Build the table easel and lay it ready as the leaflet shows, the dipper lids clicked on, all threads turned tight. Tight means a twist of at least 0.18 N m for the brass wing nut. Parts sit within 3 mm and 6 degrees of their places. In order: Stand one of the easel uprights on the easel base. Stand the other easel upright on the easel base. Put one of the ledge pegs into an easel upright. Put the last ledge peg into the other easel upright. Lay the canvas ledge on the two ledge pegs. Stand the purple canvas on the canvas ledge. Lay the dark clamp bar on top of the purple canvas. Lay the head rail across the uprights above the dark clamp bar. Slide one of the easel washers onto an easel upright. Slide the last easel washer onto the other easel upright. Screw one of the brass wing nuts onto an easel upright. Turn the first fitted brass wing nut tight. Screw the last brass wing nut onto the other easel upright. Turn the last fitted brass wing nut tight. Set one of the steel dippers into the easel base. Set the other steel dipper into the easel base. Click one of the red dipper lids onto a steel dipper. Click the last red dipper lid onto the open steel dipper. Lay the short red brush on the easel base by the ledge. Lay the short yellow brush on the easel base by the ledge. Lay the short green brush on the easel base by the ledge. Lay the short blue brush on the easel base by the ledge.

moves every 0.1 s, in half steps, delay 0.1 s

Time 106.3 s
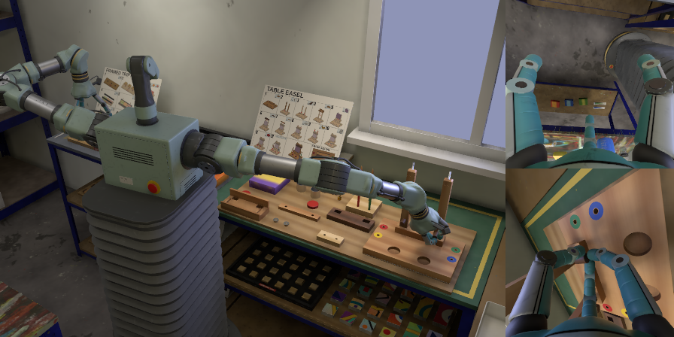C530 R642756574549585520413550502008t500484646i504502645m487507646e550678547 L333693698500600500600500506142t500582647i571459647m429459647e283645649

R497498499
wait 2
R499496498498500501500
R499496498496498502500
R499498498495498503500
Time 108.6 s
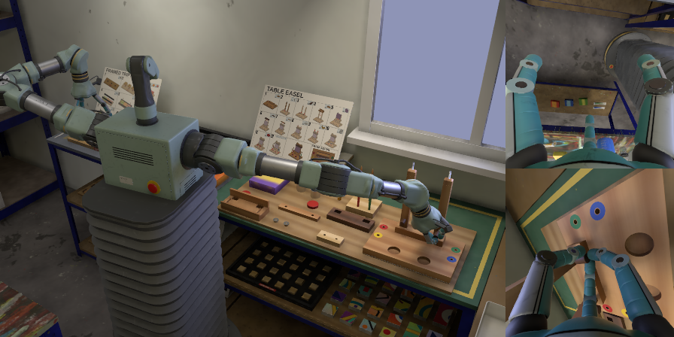C530 R643757575547587518412548499008t500484646i504502645m487508646e551681550 L333693698500600500600500506142t500582647i571459647m429459647e283645649

R494498494
R494496492
R493496490
hold
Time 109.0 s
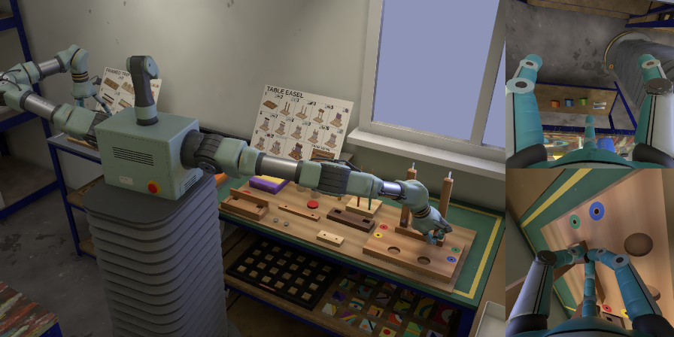C530 R642757575547587518412548499008t500484646i504502645m487507646e551680549 L333693698500600500600500506142t500582647i571459647m429459647e283645649

hold
hold
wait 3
R496496500497500499500
R494494501497502499500
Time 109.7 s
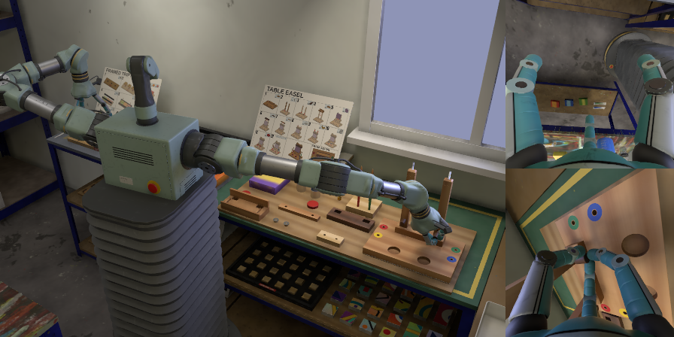C530 R642757574547587518412548499008t500484646i504502645m487507646e551680548 L333693698500600500600500506142t500582647i571459647m429459647e283645649

R493494504
R495494503497502499500
R497496504
R500496504
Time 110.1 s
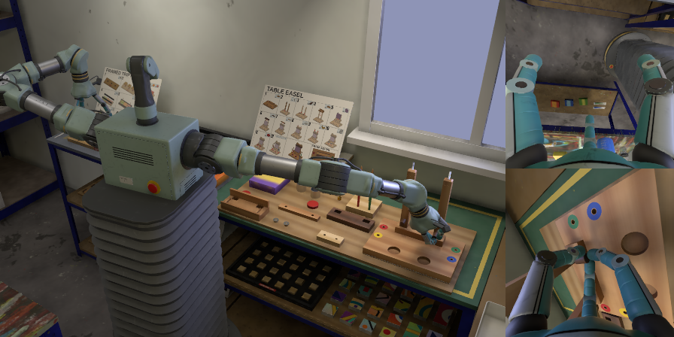C530 R641757575547587516412548499008t500484646i504502645m487507646e550679548 L333693698500600500600500506142t500582647i571459647m429459647e283645649

R502496504
R502496504
R502496504
R502496508
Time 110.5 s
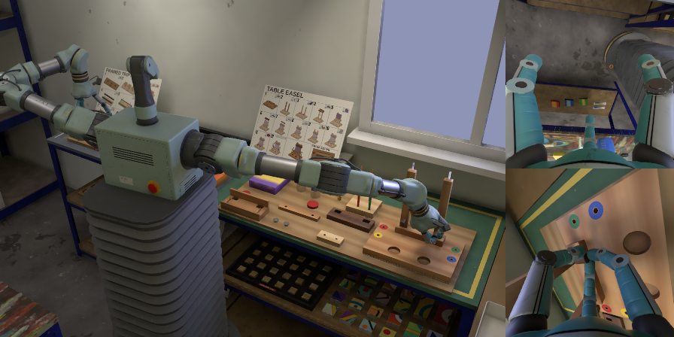C530 R642756575547587515412548499008t500484646i504502645m487507646e551680549 L333693698500600500600500506142t500582647i571459647m429459647e283645649

R503496510
R506496511
R497496499
hold
